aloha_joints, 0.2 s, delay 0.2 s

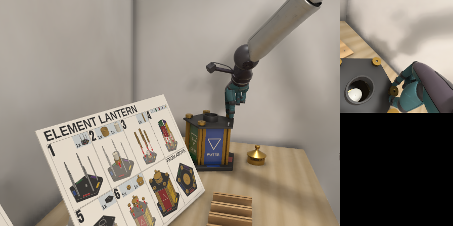R joints 10 25 -19 110 -45 29 89, 451 -284 966, 0 0 -100, 20 -98 0, 12, tips 12 25 124, 18 59 127, 7 45 71, -10 42 64, -21 41 57. Torso joints 684. Base. Camera 432 821 1255, 20 -94 -26, -98 -21 3
[0.182, 0.442, -0.340, 1.926, -0.789, 0.504, 1.557, 0.12, 0.012, 0.025, 0.124, 0.018, 0.059, 0.127, 0.007, 0.045, 0.071, -0.010, 0.042, 0.064, -0.021, 0.041, 0.057, 0.684, 0.000, 0.000, 0.000]

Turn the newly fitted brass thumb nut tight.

[0.182, 0.442, -0.339, 1.926, -0.788, 0.505, 1.557, 0.20, 0.015, 0.020, 0.125, 0.015, 0.063, 0.127, 0.007, 0.045, 0.070, -0.010, 0.042, 0.064, -0.021, 0.041, 0.057, 0.684, 0.000, 0.000, 0.000]
